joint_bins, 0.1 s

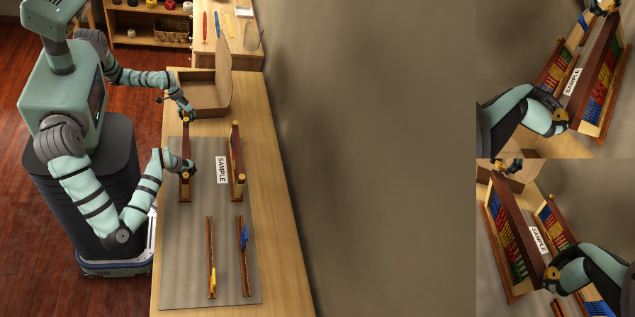R joints 25 41 -49 126 49 -91 71, 364 -102 989, 0 1 -100, 91 42 0, 19, tips 12 23 104, 20 54 105, 6 55 106. L joints 2 32 -15 128 58 -94 37, 363 205 991, 0 0 -100, -91 42 0, 20, tips 13 -23 104, 19 -55 105, 5 -55 105. Torso joints 403. Base. Camera 353 -841 2058, 17 60 -78, 99 -9 14

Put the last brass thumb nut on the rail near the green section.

128 128 128 127 128 130 127 18 128 121 130 128 131 129 128 132 130 127 127 128 127 126 130 127 19 127 133 129 128 125 128 128 125 129 128 128 128 128
